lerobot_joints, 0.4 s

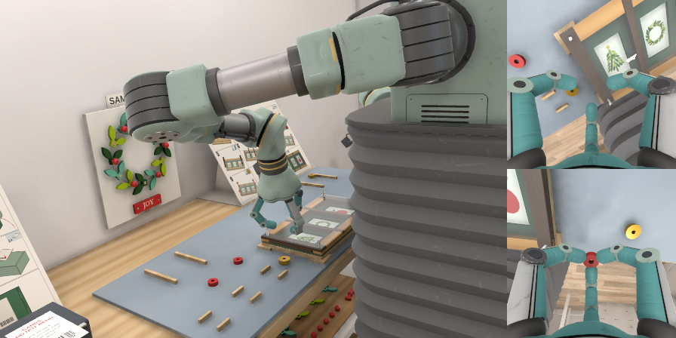R joints 80 64 -117 137 -145 83 -10, 295 -286 68, 0 0 -100, -40 -92 0, 16, tips 0 -17 132, 14 8 132, -14 8 132. L joints 82 35 -112 126 -135 70 -11, 359 82 79, 2 -24 -97, 1 -97 24, 46, tips 0 31 133, 26 -15 132, -27 -15 133. Torso joints 435. Base. Camera -163 847 492, 59 -75 -28, -80 -59 -9
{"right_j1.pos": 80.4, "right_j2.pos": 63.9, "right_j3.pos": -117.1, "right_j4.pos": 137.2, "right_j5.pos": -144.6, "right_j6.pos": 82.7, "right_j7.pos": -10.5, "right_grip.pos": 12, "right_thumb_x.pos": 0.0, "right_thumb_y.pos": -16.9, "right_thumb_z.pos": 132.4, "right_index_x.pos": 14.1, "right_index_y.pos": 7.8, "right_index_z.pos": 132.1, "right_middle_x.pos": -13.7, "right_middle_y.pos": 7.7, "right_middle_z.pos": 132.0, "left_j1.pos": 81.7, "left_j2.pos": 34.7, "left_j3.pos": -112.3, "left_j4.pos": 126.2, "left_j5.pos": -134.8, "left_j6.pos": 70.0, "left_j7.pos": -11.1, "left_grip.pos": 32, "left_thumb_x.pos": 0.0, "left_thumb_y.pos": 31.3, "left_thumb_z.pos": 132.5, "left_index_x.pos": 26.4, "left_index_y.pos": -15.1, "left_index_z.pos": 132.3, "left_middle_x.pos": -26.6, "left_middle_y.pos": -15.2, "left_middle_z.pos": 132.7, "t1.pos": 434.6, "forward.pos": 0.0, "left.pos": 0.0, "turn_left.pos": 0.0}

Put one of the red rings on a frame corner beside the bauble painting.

{"right_j1.pos": 79.0, "right_j2.pos": 57.1, "right_j3.pos": -115.6, "right_j4.pos": 138.4, "right_j5.pos": -146.5, "right_j6.pos": 86.1, "right_j7.pos": -4.1, "right_grip.pos": 1, "right_thumb_x.pos": 0.0, "right_thumb_y.pos": -13.4, "right_thumb_z.pos": 130.4, "right_index_x.pos": 9.5, "right_index_y.pos": 5.1, "right_index_z.pos": 129.6, "right_middle_x.pos": -9.2, "right_middle_y.pos": 5.2, "right_middle_z.pos": 129.5, "left_j1.pos": 81.7, "left_j2.pos": 34.8, "left_j3.pos": -112.2, "left_j4.pos": 126.1, "left_j5.pos": -134.7, "left_j6.pos": 69.9, "left_j7.pos": -11.2, "left_grip.pos": 32, "left_thumb_x.pos": 0.0, "left_thumb_y.pos": 31.2, "left_thumb_z.pos": 132.5, "left_index_x.pos": 26.6, "left_index_y.pos": -15.3, "left_index_z.pos": 132.4, "left_middle_x.pos": -26.8, "left_middle_y.pos": -15.5, "left_middle_z.pos": 132.9, "t1.pos": 434.5, "forward.pos": 0.0, "left.pos": 0.0, "turn_left.pos": 0.0}
